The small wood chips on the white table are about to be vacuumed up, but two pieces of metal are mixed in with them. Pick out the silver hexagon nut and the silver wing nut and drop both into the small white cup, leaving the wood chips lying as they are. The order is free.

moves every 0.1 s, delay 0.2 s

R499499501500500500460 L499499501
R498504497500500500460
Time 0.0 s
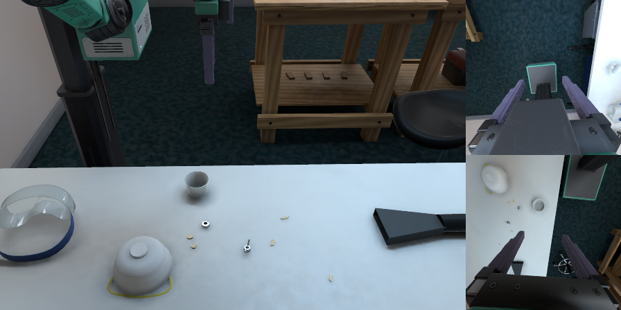C539 R490581422500600500498500600080e416535424 L499584515500600500502500400080e470537583

R498511491500500500460
R497519484500500500466
R496527478
R496532474
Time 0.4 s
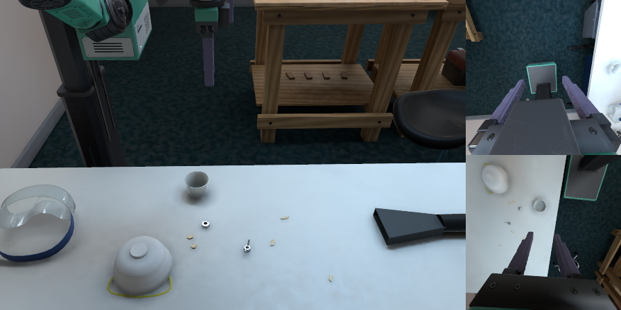C539 R489584420500600500498500600042e416536423 L499583515500600500502500400080e470537582

R496536473
R496539473e499507496
R495540473
R495540473
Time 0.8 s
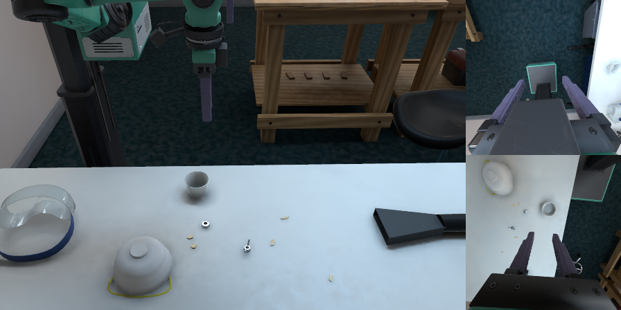C539 R488600407500600501498499600038e415542420 L499583515500600500502500400080e470537582

R496541475
R497542477
R497544479
R497545481
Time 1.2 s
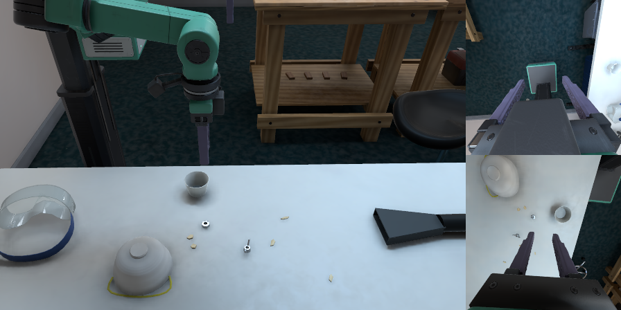C539 R486619395499600501498499600038e416546418 L499583515500600500502500400080e471537583

R497545484
R497542488
R498537492
R498529496
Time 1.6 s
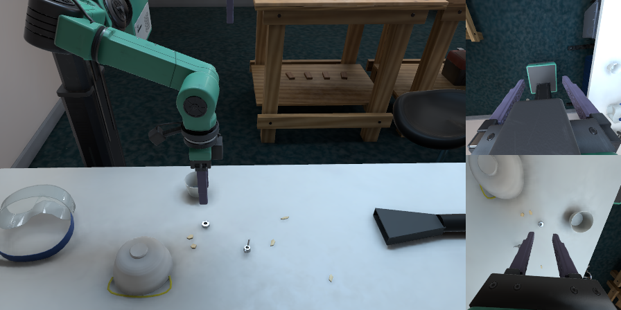C539 R486639388499600501498499600038e420554415 L499583515500600500502500400080e471537583

R499520498
R499511500
R499505501
R499501501
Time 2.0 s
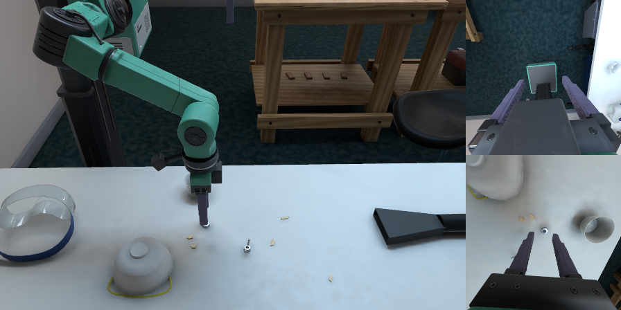C539 R485651386499600501498499600038e423560414 L499583515500600500502500400080e471537583

hold
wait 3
R498498501
R498497501
hold
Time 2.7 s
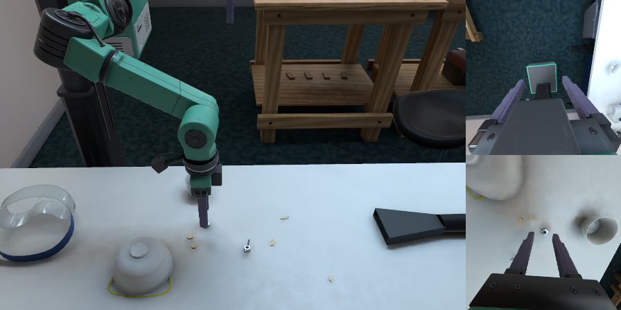C539 R485652386500600500498500600038e423561413 L499583515500600500502500400080e471537583

hold
R499500502500499500500
R500503501500494500500
R500505501500489499500
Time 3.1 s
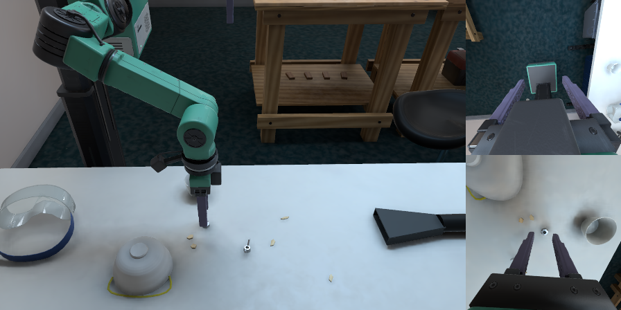C539 R485651386500600500498500600038e423560414 L499583515500600500502500400080e471537583

R500507501500486499500
R499508501499485500500
R499508501499485500500
R499508501500485500500
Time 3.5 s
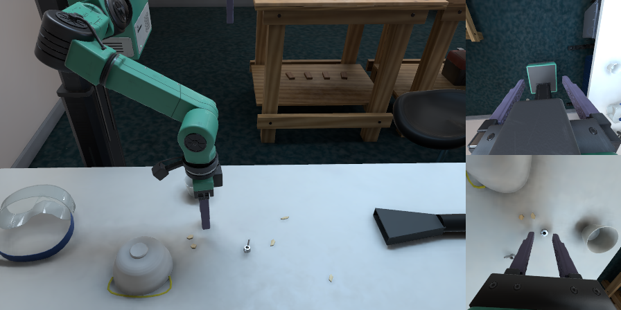C539 R486654386500600500481500598038e423561413 L499583515500600500502500400080e471537583

R499508500500485500500
R499508501500485500492
R499506501500490500500
R499504501
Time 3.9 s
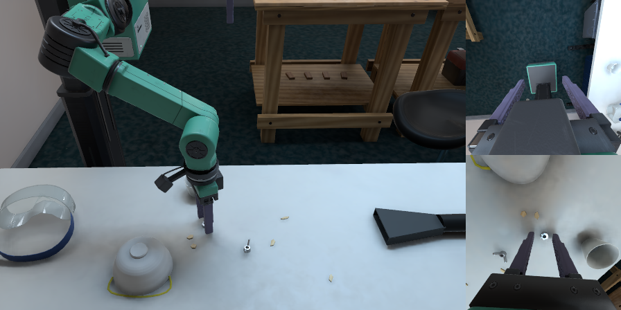C539 R486658386500600500459500591038e424564413 L499583515500600500502500400080e471537583

hold
hold
hold
R499499501500500500470
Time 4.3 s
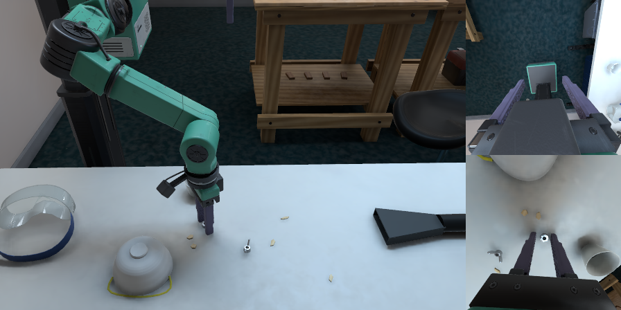C539 R486660386500600500453500588031e425566413 L499583515500600500502500400080e471537583

hold
hold
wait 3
R499491502
R498482503500502500500
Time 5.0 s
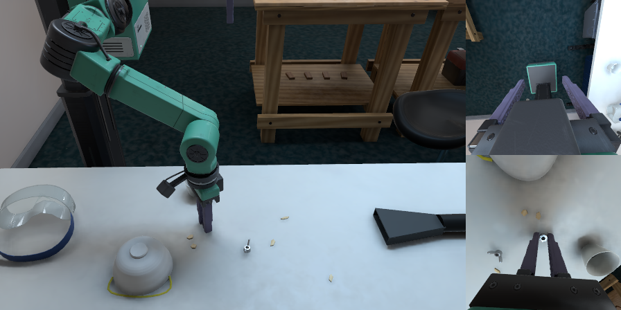C539 R486660386500600500453500588018e425566413 L499583515500600500502500400080e471537583

R496474509500507500500
R495470517500512500500
R493471526500515500500
R491475533500517500500
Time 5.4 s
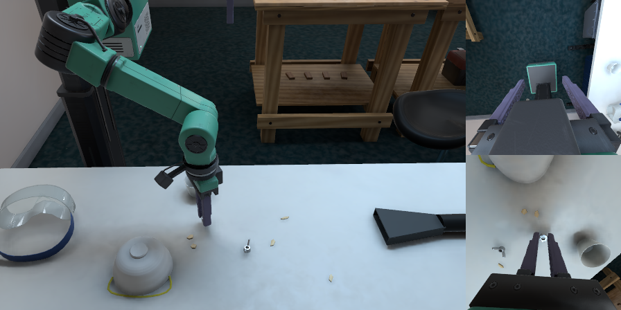C539 R485654387500600500458500591018e423560413 L499584515500600500502500400080e471537583

R490483538501518500500
R490491540501517500500
R490500537501514500500
R492505531501511500500
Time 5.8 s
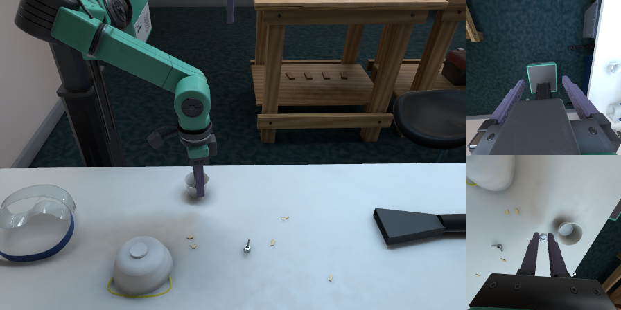C539 R482643400500600499481501598018e417548417 L499583515500600500502500400080e471537582

R494508521501507500500
R496508512
R498506506
R499503502
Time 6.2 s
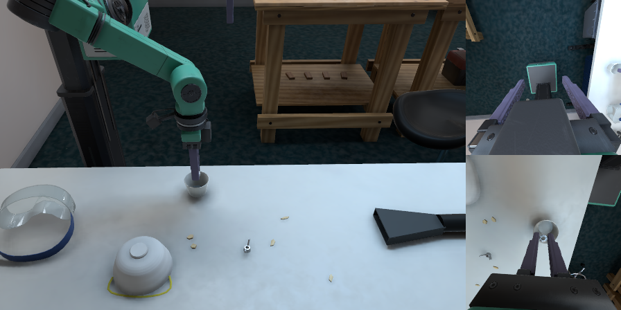C539 R479645413500600500498500600018e416544419 L499583515500600500502500400080e471537582

hold
hold
hold
R500505501
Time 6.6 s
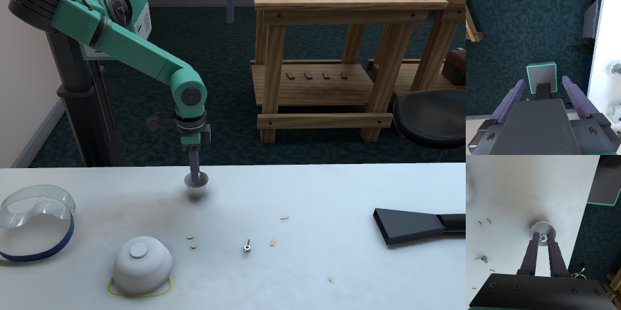C539 R478647415500600500498500600018e417545418 L499583515500600500502500400080e471537582

R501510500500500500510
R500507500500500500508 L499500501
hold
R499499501
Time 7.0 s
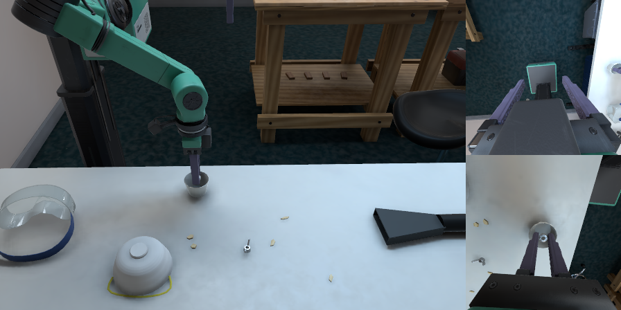C539 R479650414500600500498500600028e418546418 L499583515500600500502500400080e471537582

hold
hold
hold
hold
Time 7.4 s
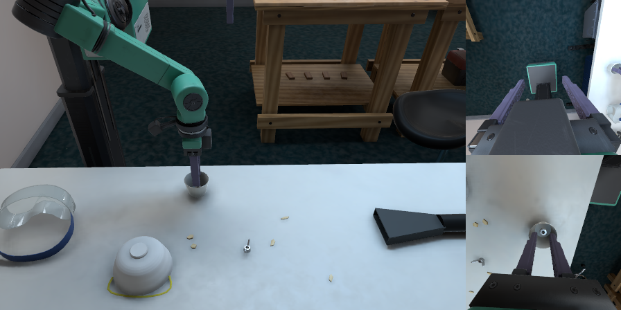C539 R479650414500600500498500600026e418547417 L499584515500600500502500400080e471537583

R499490500e500494503
R501481498499498500500
R507479491498490501500
R513480482497482503510
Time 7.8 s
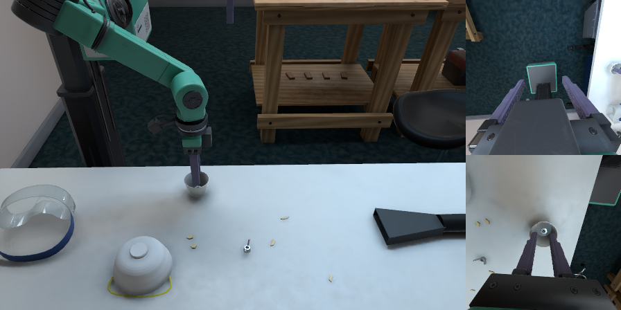C539 R479648414500600500498500600026e418545418 L499584515500600500502500400080e471537583

R517484475496478504500
R519487472496475504500
R519490471495474504500
R520493471495475503500
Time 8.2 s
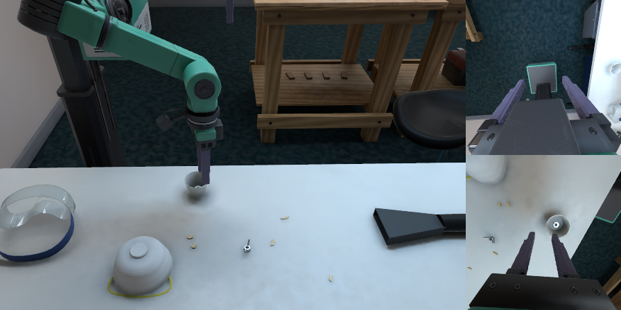C539 R485640405496600495470504595036e419548417 L499584515500600500502500400080e471537583

R520496471495475503500
R521498471495474503500
R521501470494474503500
R519505469494475503500
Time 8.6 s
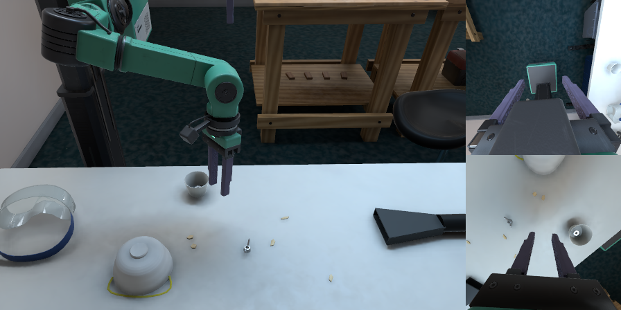C539 R495637392494599487436506577036e425560414 L499584515500600500502500400080e470537583

R519509471494475504500
R520511474494475503500
R518513479494479502500
R514515483495485502500
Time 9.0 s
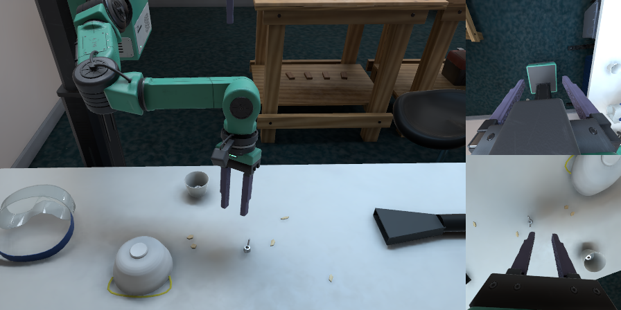C539 R503641379495598480412505547036e434585416 L499584515500600500502500400080e471537583

R509515489497492500500
R505512494498497499500
R502507498
R501502500
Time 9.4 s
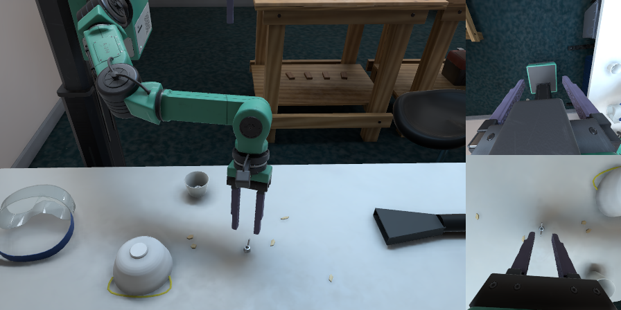C539 R508648372497597475404504529036e443591420 L499584515500600500502500400080e470537583

R500500501
hold
hold
R499506499
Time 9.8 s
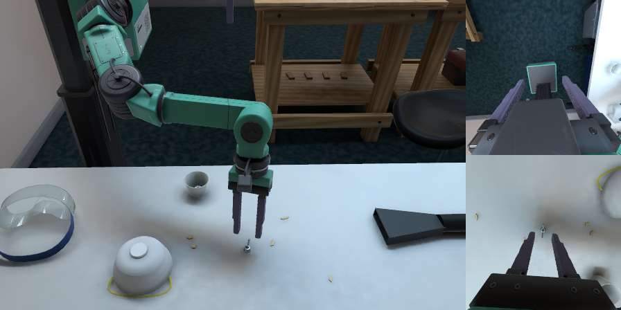C539 R509650372497597474404505529036e444592421 L499584515500600500502500400080e470537583

R499513498500499500500
R499517497500498500500
R499516497499498500491
R499512498
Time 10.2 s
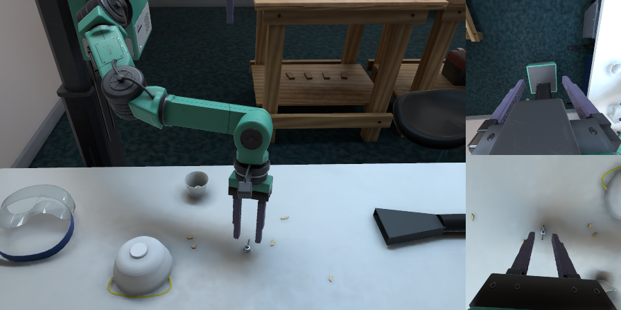C539 R509654371497597474404505528036e445593422 L499584515500600500502500400080e470537583

R499507499
R499502500500500499500
hold
hold
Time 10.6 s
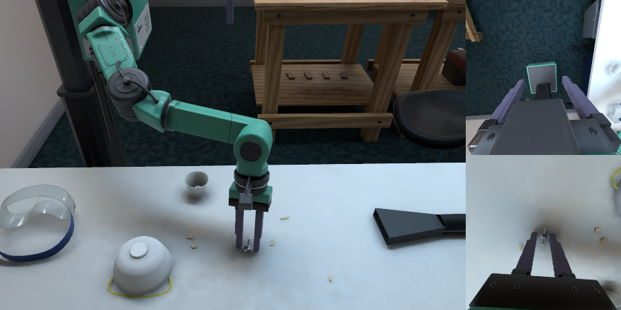C539 R509659370497596474404505527027e446595423 L499584515500600500502500400080e470537583

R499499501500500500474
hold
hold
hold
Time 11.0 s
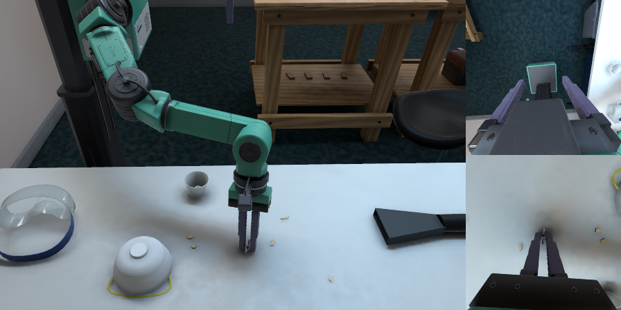C539 R509659369498597474404505527012e446595423 L499584515500600500502500400080e470537583

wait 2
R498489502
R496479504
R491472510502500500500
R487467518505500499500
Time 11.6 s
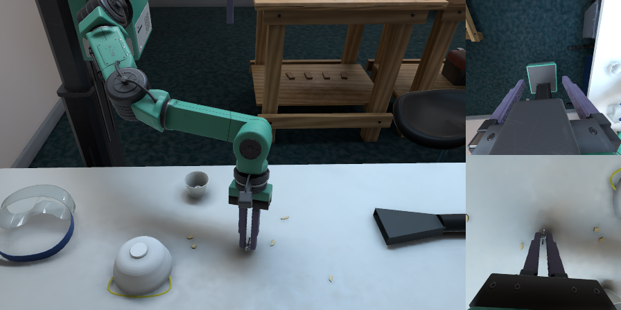C539 R509657370498596474404505527012e446594423 L499584515500600500502500400080e470537583

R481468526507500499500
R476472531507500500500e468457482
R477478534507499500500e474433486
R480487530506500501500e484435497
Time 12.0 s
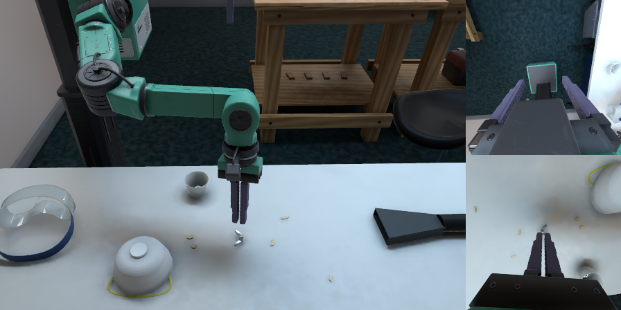C539 R504644378500598479404505527000e435587416 L499584515500600500502500400080e470537583

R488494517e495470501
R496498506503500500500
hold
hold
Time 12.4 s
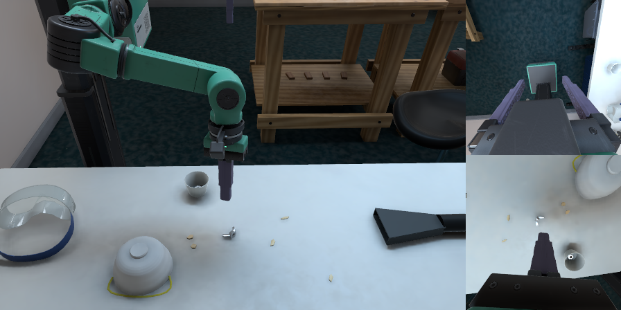C539 R497639388499599484404503526000e427563413 L499583515500600500502500400080e471537583

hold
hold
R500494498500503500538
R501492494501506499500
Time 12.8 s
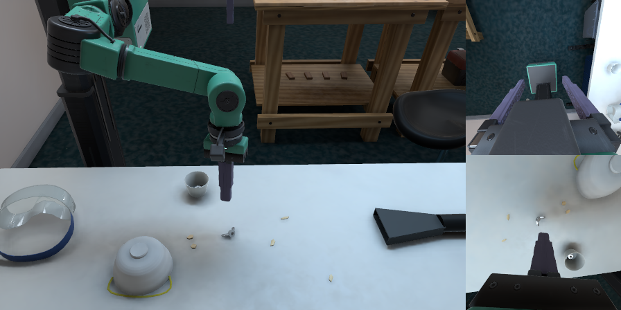C539 R497639387499599486404503526000e427563413 L499584515500600500502500400080e471537583

R503497489503512498500
R504505485505518498500
R502515486506522499500
R501521491505524499500
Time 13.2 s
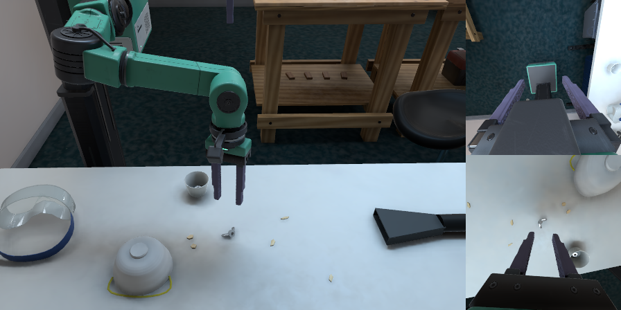C539 R499638384499599489408504539038e428568413 L499584515500600500502500400080e471537583

R501520496504522499500
R500517499503518498500
R500513501502511499500
R499509500
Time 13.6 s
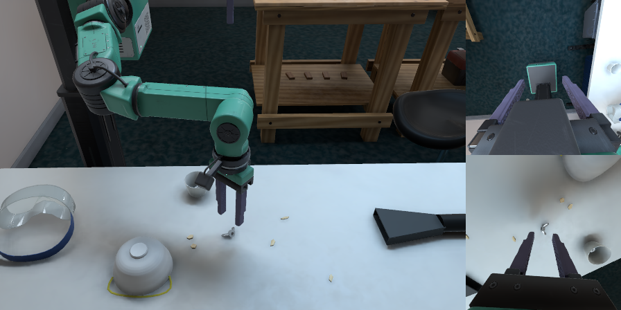C539 R500646380499600499426500568038e434585416 L499584515500600500502500400080e471537583

R499505500500501499500
R499502501
hold
R499498501499500500500
